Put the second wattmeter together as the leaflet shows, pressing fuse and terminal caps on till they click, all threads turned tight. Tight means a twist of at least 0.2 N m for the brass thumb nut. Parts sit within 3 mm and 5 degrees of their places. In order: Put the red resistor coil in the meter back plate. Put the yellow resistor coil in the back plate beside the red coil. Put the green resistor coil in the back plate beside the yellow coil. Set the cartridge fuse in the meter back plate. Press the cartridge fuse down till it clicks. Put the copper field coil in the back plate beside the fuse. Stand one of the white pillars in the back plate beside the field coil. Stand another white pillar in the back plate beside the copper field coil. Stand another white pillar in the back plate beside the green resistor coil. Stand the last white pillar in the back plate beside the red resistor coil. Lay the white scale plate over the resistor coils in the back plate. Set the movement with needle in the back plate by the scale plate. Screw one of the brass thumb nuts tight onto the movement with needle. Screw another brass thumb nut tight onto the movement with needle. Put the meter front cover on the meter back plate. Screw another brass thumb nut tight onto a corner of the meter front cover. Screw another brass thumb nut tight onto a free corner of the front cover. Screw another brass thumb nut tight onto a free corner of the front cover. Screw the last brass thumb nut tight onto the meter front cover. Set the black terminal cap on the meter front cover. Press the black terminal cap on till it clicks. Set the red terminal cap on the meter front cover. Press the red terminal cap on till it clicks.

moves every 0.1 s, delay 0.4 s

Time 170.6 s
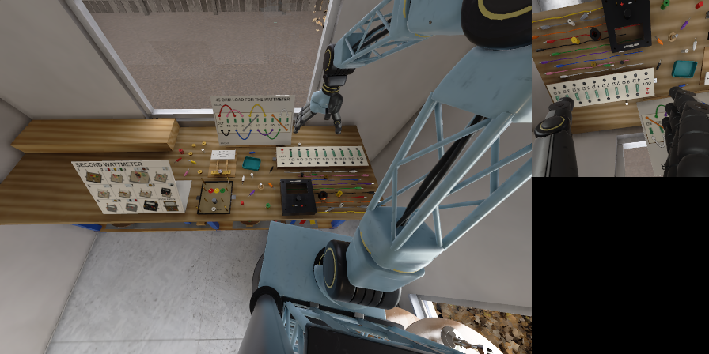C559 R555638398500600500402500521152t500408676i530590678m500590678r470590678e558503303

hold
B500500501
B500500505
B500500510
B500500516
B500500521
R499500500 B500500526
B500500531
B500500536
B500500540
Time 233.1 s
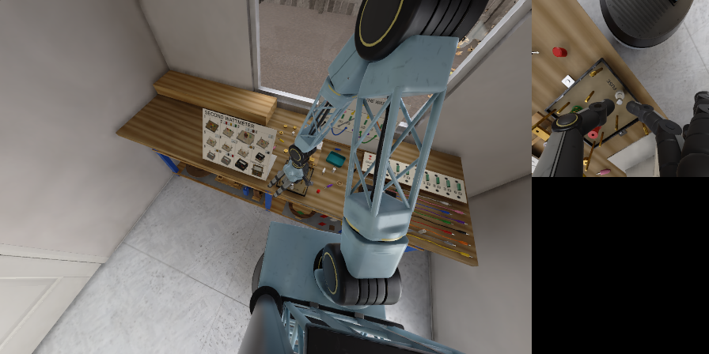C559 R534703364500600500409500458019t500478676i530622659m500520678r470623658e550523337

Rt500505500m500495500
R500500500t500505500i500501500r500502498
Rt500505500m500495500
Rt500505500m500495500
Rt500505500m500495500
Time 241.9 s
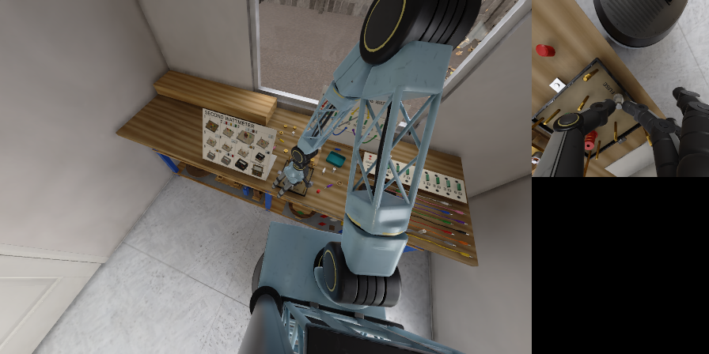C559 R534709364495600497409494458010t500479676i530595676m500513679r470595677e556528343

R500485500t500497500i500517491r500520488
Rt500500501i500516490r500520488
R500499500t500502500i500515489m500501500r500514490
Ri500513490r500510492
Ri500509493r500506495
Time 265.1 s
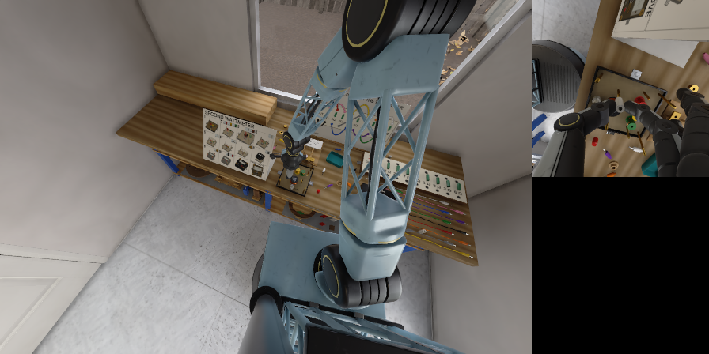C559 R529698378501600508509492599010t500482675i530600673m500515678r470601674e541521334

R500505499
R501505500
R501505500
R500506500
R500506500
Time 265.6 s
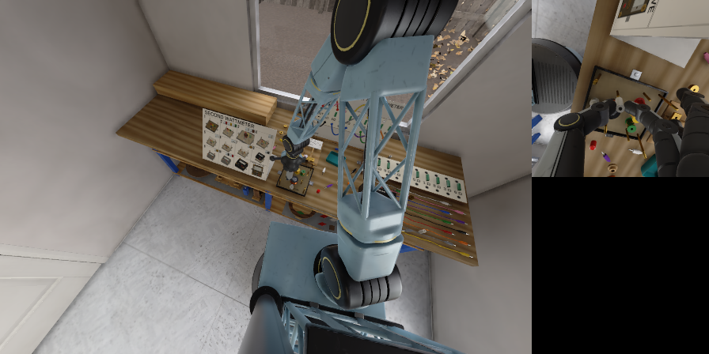C559 R529700378501600509509491599010t500482675i530600673m500515678r470601674e539523335

R500506500
R500505500
R500505499
R500505500
R500506500
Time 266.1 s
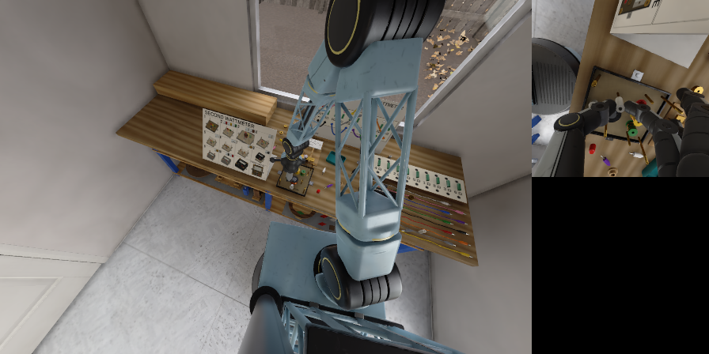C559 R529703378501600509509491599010t500482675i530600673m500515678r470601674e537525338

R501506500
R501505499
R500505500
R500506500
R500506500
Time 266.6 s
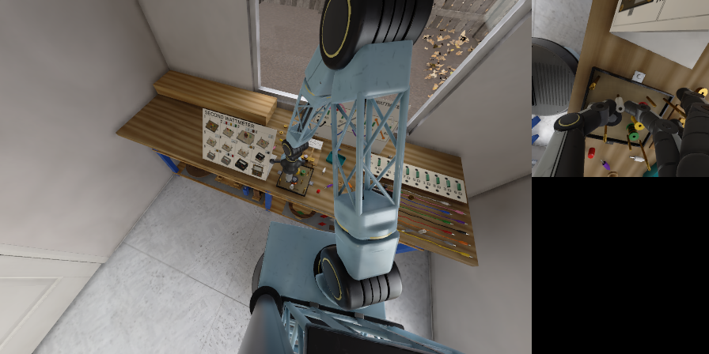C559 R529706378501600509509491599010t500482675i530600673m500515678r470601674e536527340

R500505500
R500505500
R501506500
R501506500
R500505500
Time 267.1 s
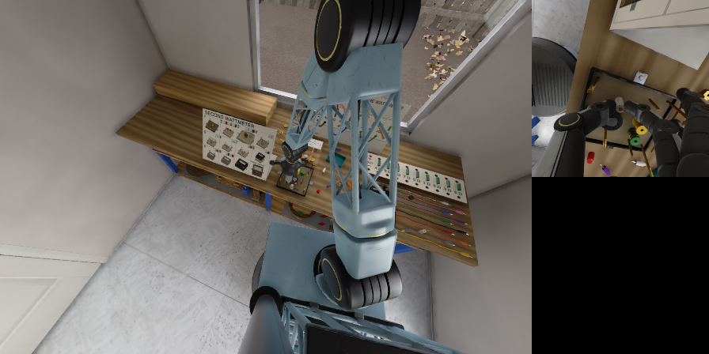C559 R529709378501600509509491599010t500482675i530600673m500515678r470601674e534529342

R500505500
R500499500
hold
hold
hold
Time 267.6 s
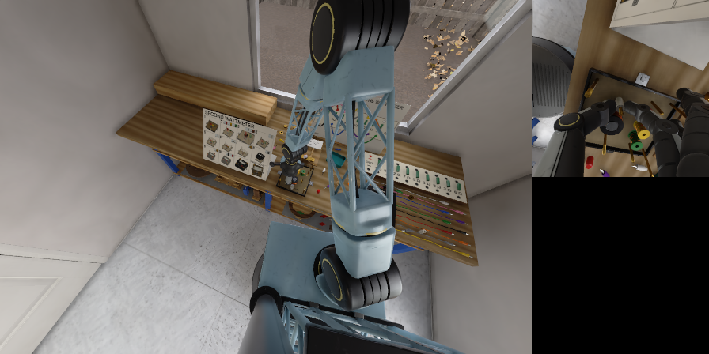C559 R529712378501600509509491599010t500482675i530600673m500515678r470601674e533531344

hold
R501500500
Rt500503499m500495498
Rt500501500m500498500
R500499500t500499500m500501500
R500498500
R500497500t500499500m500501500
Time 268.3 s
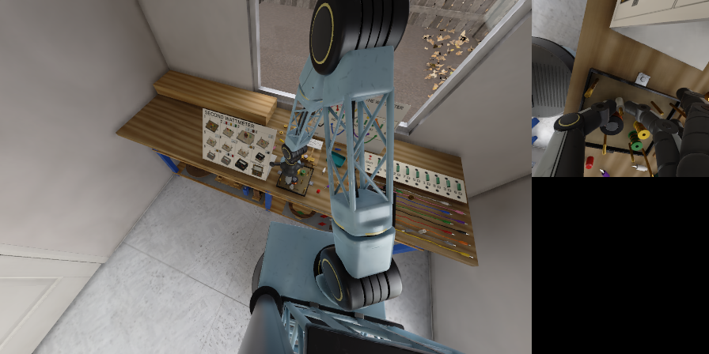C559 R529712378501600509508491599010t500482675i530600673m500515678r470601674e533531344

R501494500t500499500m500501500
R501490500t500497500m500503500
R500485500t500496500m500504500
R500483499i500505498m500504500r500504498
R499488500i500513493r500514492
R500496499i500515491r500516490
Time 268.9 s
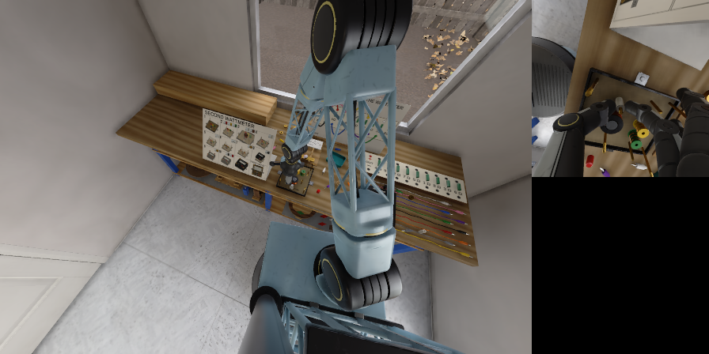C559 R529710378501600509509491599014t500480676i530600673m500517678r470601674e535529342

Rt500499500i500516489r500515489
Ri500513490r500511491
R500498500t500498500i500509493m500502500r500508493
R501492502t500498500i500505496r500505496
R504484506t500498500m500502500
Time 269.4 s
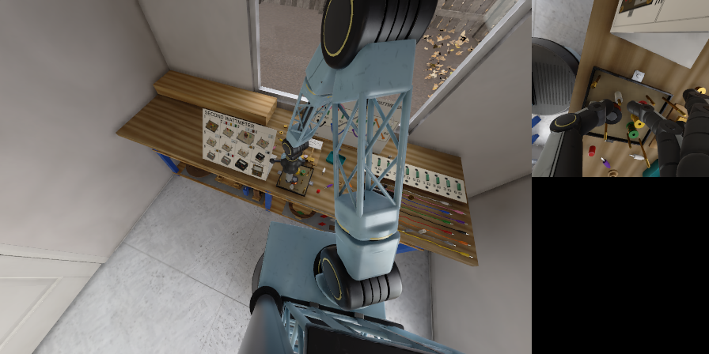C559 R529704378501600509508491599022t500477676i530612666m500521678r470614666e537525338

R512477517499502500500i500501499r500502499
R520477528499503500500
R527484540499504500500
R531492545499504500500
R531499549499505501500
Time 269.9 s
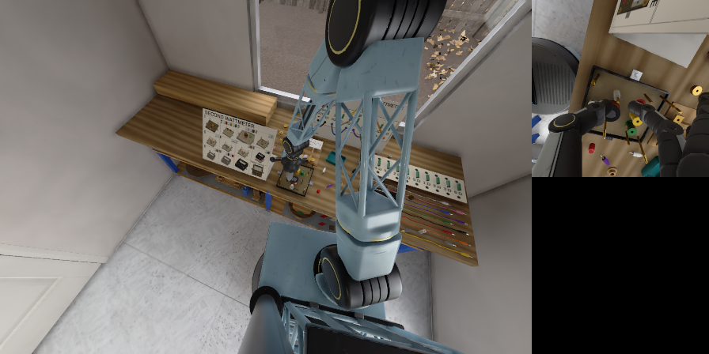C559 R531699381501600509509491599026t500474676i530624658m500523678r470625657e541522335

R530502550500505501500
R525503551500505500500
R519503554500505500500
R510503556500505500500
R505503557500505500500e506527525
